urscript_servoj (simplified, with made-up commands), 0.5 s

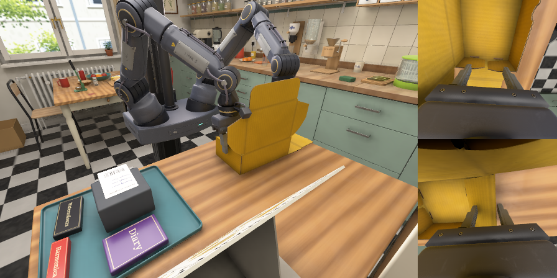R joints -21 46 2 87 -25 52 43, 517 -32 65, 9 4 -100, -8 -100 -5, 46. L joints -3 40 8 84 -28 63 -72, 533 173 84, 0 1 -100, -100 9 0, 73. Torso joints 513. Base. Camera 947 -424 419, -72 50 -49, 58 81 -2
right: servoj([-0.3670, 0.8007, 0.0343, 1.5182, -0.4422, 0.9072, 0.7477])
right: rq_move(149)
left: servoj([-0.0487, 0.6967, 0.1320, 1.4654, -0.4965, 1.0937, -1.2533])
left: rq_move(87)
set_torso([0.513])
set_base([0.000, 0.000, 0.0000])

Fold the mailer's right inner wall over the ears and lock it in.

right: servoj([-0.4315, 0.8655, -0.0378, 1.5006, -0.5149, 0.9471, 0.8093])
right: rq_move(204)
left: servoj([-0.0440, 0.7018, 0.1285, 1.4836, -0.4997, 1.0703, -1.2483])
left: rq_move(86)
set_base([0.000, 0.000, 0.0003])
